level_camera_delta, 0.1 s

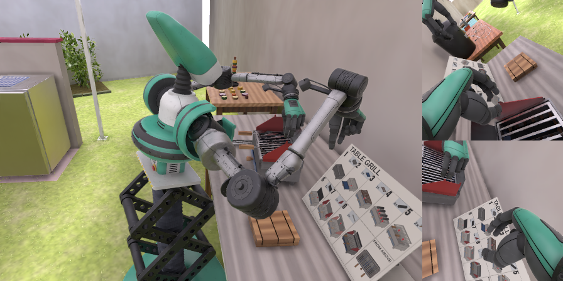R 363 344 682, 0 100 0, 63 0 78, 32, tips 15 23 124, 24 71 126, 6 71 125, -10 41 66, -21 40 60. L 314 453 965, -3 99 -16, -1 16 99, 19, tips 15 -30 124, 24 -64 126, 7 -64 125, -10 -41 66, -22 -39 59. Base. Camera 709, 1 45 89, 100 -2 0

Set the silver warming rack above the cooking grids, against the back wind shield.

R500500500t500500500m500499500r500500500l500500500 L499500502500500500502t500502501i500497500m499497500r500500499l500500500 B500500500
